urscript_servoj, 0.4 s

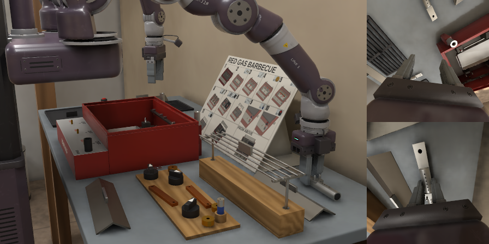R joints 14 85 17 36 0 42 80, 556 -316 18, -1 0 -100, 100 -7 -1, 21. L joints 29 38 27 93 0 23 109, 400 379 176, -1 0 -100, -67 -74 1, 64. Torso joints 852. Base. Camera -110 -1088 439, 37 89 -27, 92 -39 -2
servoj([0.2509, 1.4884, 0.2895, 0.6370, -0.0045, 0.7346, 1.3911]) # right
rq_move(198) # right
servoj([0.5118, 0.6578, 0.4666, 1.6311, -0.0004, 0.3934, 1.8940]) # left
rq_move(82) # left
set_torso([0.852])
set_base([0.000, 0.000, 0.0000])

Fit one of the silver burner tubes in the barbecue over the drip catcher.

servoj([0.2510, 1.1939, 0.4001, 0.8458, -0.0048, 0.7030, 1.3432]) # right
rq_move(255) # right
servoj([0.5125, 0.6571, 0.4671, 1.6321, 0.0001, 0.3923, 1.8929]) # left
set_base([0.000, 0.000, -0.0001])
